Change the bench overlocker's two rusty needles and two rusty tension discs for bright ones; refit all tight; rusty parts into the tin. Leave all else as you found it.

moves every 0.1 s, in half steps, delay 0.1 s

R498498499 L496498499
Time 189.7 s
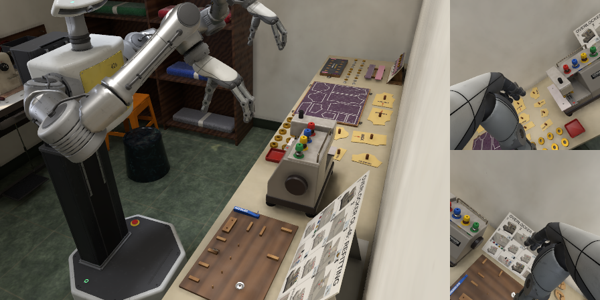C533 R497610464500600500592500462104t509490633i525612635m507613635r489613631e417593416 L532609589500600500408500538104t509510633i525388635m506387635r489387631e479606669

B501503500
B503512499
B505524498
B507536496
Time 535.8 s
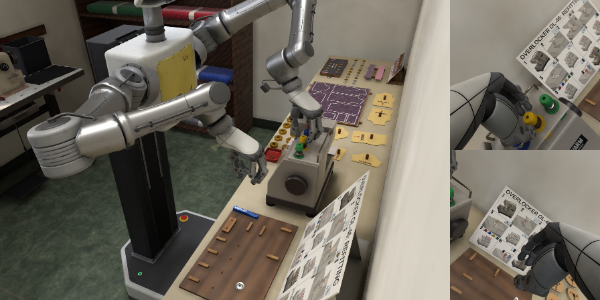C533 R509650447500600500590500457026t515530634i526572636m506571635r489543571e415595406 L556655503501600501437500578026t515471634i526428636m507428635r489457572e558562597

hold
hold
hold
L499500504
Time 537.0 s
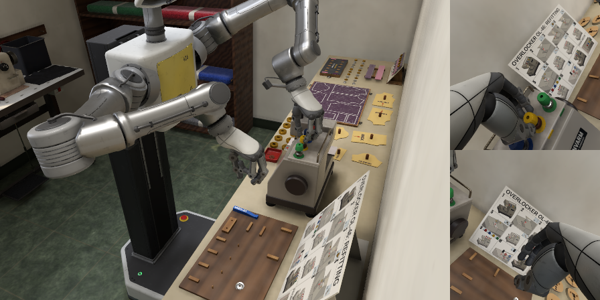C533 R509650447500600500590500457026t515530634i526572636m506571635r489543571e415595406 L556655502500600500441500580017t515468634i526434636m507436636r489457572e558562598

Lt500495499i500505499m500502499
Lt501488497i499508498m500505497r500500497
Lt502481494i498511496m500508495
Lt502480494i498512496m499509495r500500497
Lt502481494m499509496r500500497
Lt501481494i498512496r500500497
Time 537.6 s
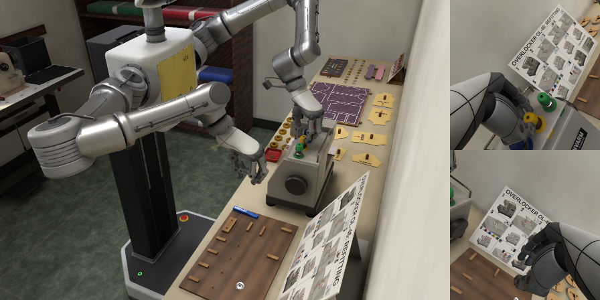C533 R509650447500600500590500457026t515530634i526572636m506571635r489543571e415595406 L556655502500600500441500580013t516466634i526435636m507438635r489456568e558563598

L497498503500476500500t501481494r500500497
L497498503500432500500t501481494r500500497
L497498503500402500500t501482494i497513495r500499497
L498498501502390499500t501482494r500499497e469486392
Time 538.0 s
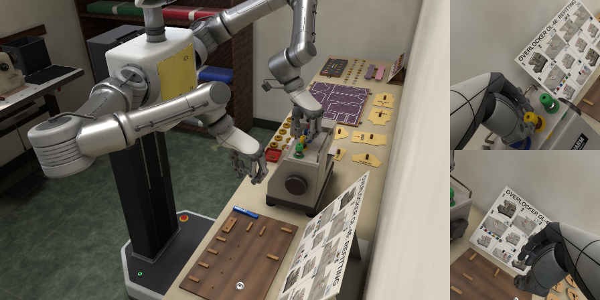C533 R509650447500600500590500457026t515530634i526572636m506571635r489543571e415595406 L556655503499600500418500557012t516465634i526435636m506439635r489456565e555560588

L498498501502390499500t501481494m500507497r500499497
L498498501501390498500t501481494i498512496
L500498500501390498500t501480494m500506497r500499498
L500498500500390500500t501480493
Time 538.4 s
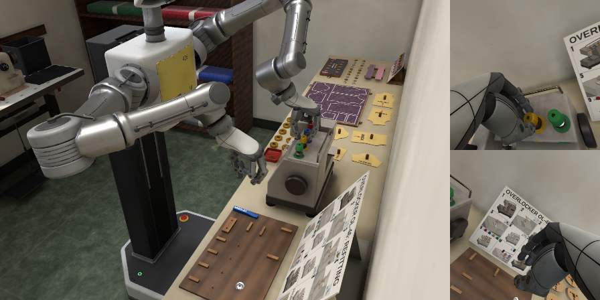C533 R509650447500600500590500457026t515530634i526572636m506571635r489543571e416595406 L556655503500600500402500480013t516466634i526436636m506439635r489455561e549561568

L501498502500388500500t501480493r499498499e486540433
L502498501500388500500t501480493
L502498499502390499500t501480493
L504498501502390499500t501480493
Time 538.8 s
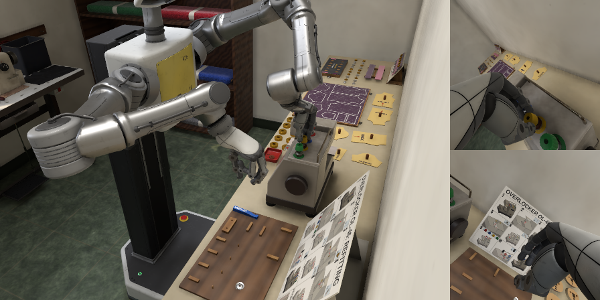C533 R508650447500600500590500457026t515530634i526572636m506571635r489543571e416595406 L555655503500600500449499414013t516467634i526436636m506439635r489453560e548570557

L505498503500390500500t501480494e502538477
L505498503499390498500t501480494
L505498503499390498500t501480494
L505498505498390501500t501480493e530538527
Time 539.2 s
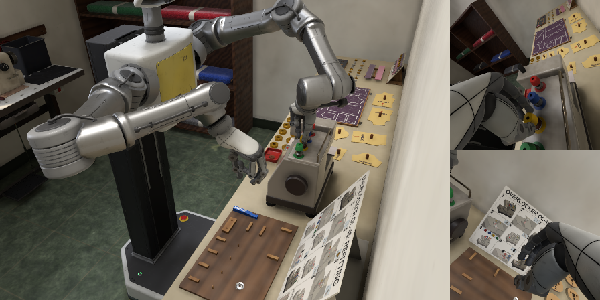C533 R508650447500600500590500457026t515530634i526572636m506571635r489543571e416595406 L555655502500600500527500404013t516466634i526436636m506439635r488453560e551579556

L506500507498390501500t501480493
L506498507500390500500t501480493
L506498507500390500500t501480494m500506498
L505500509498388501500t501481493i498513495
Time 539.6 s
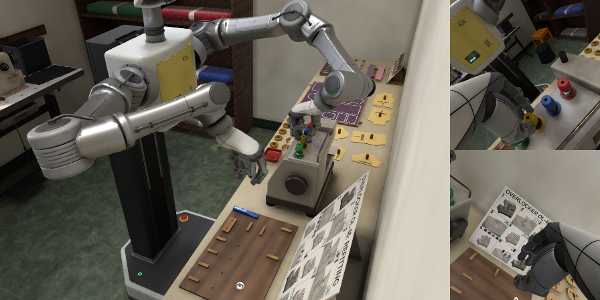C533 R509650447500600500590500457026t515530634i526572636m506571635r489543571e416595406 L555655502501600501589500454013t516466634i526436636m506438635r488453560e558582568

L505498509498388501500t500481493
L503498510498388501500t500481493
L503498510498390501500t500481494m500507497
L501498510498390501500t500481494
